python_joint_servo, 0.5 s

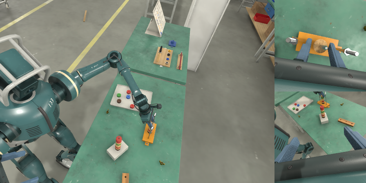R joints 49 68 6 128 -52 83 -7, 303 -199 354, 29 81 -50, 95 -31 4, 110. L joints -51 122 40 98 -97 53 56, 557 396 106, 47 14 -87, 28 -96 0, 41. Torso joints 259. Base. Camera 683 -264 1045, -26 64 -72, 86 50 14
right.servo_j([0.860, 1.190, 0.103, 2.241, -0.915, 1.442, -0.120])
right.gripper.move(0.110)
left.servo_j([-0.892, 2.131, 0.690, 1.703, -1.698, 0.932, 0.981])
left.gripper.move(0.041)
torso.move(0.259)
base.move(0.000, 0.000, 0.000)

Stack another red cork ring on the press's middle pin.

right.servo_j([0.862, 1.191, 0.102, 2.242, -0.915, 1.442, -0.119])
left.servo_j([-0.803, 2.045, 0.649, 1.847, -1.766, 0.985, 1.045])
